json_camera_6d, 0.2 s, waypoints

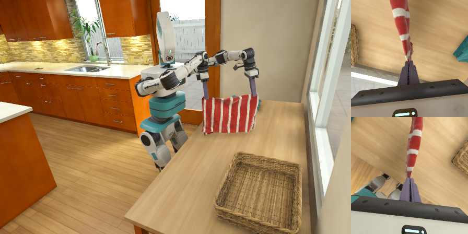R 200 -127 1389, 18 91 38, -2 39 -92, 2. L 501 -145 1378, 27 89 37, 2 -39 92, 3. Base. Camera 1558, -8 -90 -42
{"right": {"position": [0.200, -0.127, 1.389], "rotation": [0.984, -0.155, -0.091, -0.024, 0.391, -0.920], "gripper": 0.002}, "left": {"position": [0.501, -0.145, 1.378], "rotation": [-0.962, 0.245, 0.122, 0.019, -0.385, 0.923], "gripper": 0.003}, "base": [0.000, 0.000, 0.000]}

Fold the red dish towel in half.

{"right": {"position": [0.210, -0.124, 1.368], "rotation": [0.980, -0.201, 0.004, 0.079, 0.364, -0.928], "gripper": 0.002}, "left": {"position": [0.511, -0.155, 1.387], "rotation": [-0.957, 0.288, 0.029, -0.085, -0.377, 0.922], "gripper": 0.002}, "base": [0.000, 0.000, 0.000]}
